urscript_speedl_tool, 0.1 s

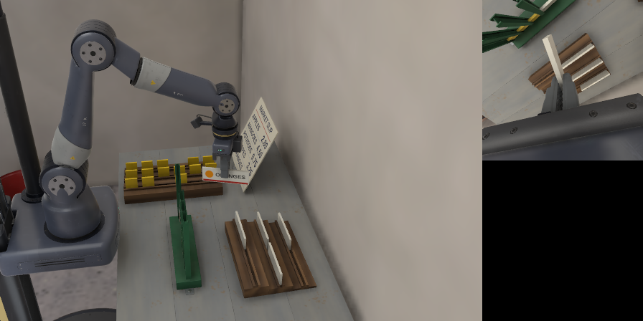R -28 842 1205, 1 100 0, 15 0 99, 5. Base. Camera 1135, 1 55 83, 100 -2 0

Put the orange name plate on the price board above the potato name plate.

speedl(in_tool([0.216, -0.010, -0.002, -0.03, 0.03, 1.83]), a=5)
rq_move(255)
set_base([0.000, 0.000, 0.00])
